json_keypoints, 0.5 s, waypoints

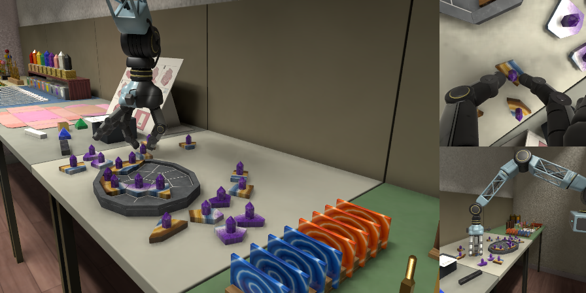R 762 205 896, -3 3 -100, -60 80 4, 21, tips 0 -24 176, 30 124 157, 0 21 178, -30 125 157. Base. Camera 279 -646 1171, 65 70 -29, 74 -68 1
{"arm": {"points": [765.8, 201.7, 1016.2, 775.0, 188.9, 895.5, 750.0, 221.8, 897.2], "thumb": [0.0, -24.1, 176.1], "index": [30.3, 124.2, 157.0], "middle": [0.0, 20.6, 178.3], "ring": [-30.3, 124.9, 156.6]}, "base": [0.0, 0.0, 0.000]}

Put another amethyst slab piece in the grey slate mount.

{"arm": {"points": [765.8, 201.7, 1010.0, 768.7, 197.5, 889.7, 756.6, 213.4, 890.5], "thumb": [0.0, -14.9, 173.9], "index": [30.3, 122.3, 158.9], "middle": [0.0, 7.2, 174.8], "ring": [-30.3, 121.4, 159.6]}, "base": [0.1, 0.0, 0.000]}
